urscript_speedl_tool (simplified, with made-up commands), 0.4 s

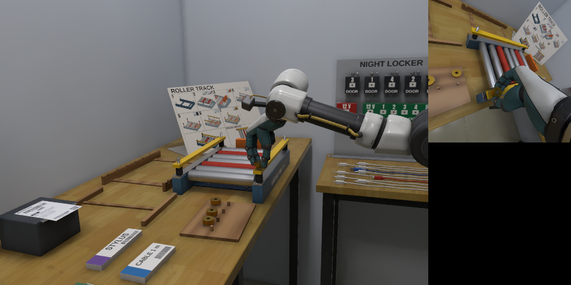R 109 270 935, 0 100 0, -45 0 89, 19, tips 14 29 124, 24 64 125, 6 62 125, -10 43 56, -22 42 51. Base. Camera 380, -1 22 97, 100 4 0

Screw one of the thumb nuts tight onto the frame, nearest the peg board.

speedl(in_tool([0.000, 0.000, 0.000, 0.00, 0.00, 0.00]), a=5)
rq_move(157)
set_thumb([-0.002, -0.044, 0.006])
set_index([0.002, 0.036, 0.003])
set_middle([0.000, 0.033, 0.003])
set_ring([0.001, -0.001, 0.006])
set_little([0.002, -0.005, 0.008])
set_base([0.000, 0.000, 0.000])
